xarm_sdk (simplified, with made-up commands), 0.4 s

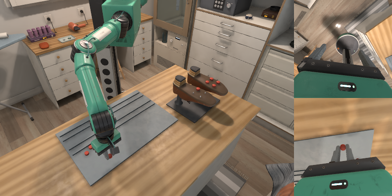R 158 -948 70, 0 0 -100, -63 -78 0, 19. L 415 184 371, 0 0 -100, 0 -100 0, 110. Base. Camera 376 -1391 797, -9 75 -65, 99 12 0
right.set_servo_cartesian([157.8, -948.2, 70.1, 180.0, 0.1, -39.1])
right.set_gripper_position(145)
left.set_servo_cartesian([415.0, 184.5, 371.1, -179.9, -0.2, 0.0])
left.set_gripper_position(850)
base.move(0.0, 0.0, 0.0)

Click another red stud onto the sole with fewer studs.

right.set_servo_cartesian([229.8, -874.5, 98.5, 180.1, 0.4, -39.0])
right.set_gripper_position(76)
left.set_servo_cartesian([416.1, 184.4, 370.6, -180.0, -0.1, 0.1])
